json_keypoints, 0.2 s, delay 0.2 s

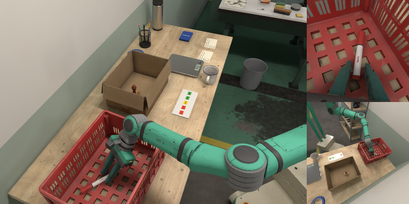R 850 -285 34, 55 9 -83, 17 -99 0, 33. Camera 854 217 953, -27 -64 -72, -92 39 0
{"arm": {"points": [783.7, -296.7, 133.9, 845.0, -259.3, 34.2, 854.1, -311.5, 34.3]}}

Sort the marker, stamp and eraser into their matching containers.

{"arm": {"points": [783.6, -296.8, 139.8, 845.0, -259.3, 40.1, 854.1, -311.5, 40.2]}}
